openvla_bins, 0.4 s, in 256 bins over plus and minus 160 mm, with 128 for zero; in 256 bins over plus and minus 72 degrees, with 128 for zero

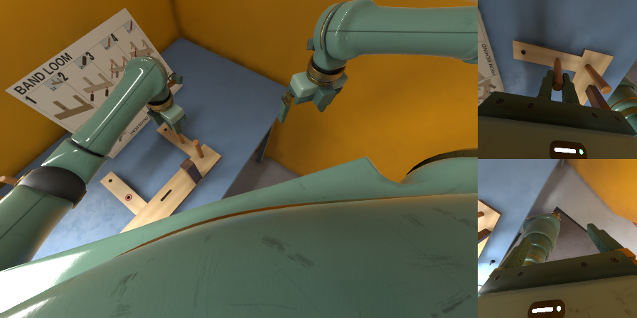R 172 -127 489, -1 40 92, 95 -28 13, 110. L -209 -101 591, -3 40 92, 80 56 -22, 18. Base. Camera 628, 2 -39 -92

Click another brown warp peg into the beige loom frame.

128 128 128 128 128 128 255 129 129 130 128 128 128 0 128 128 128
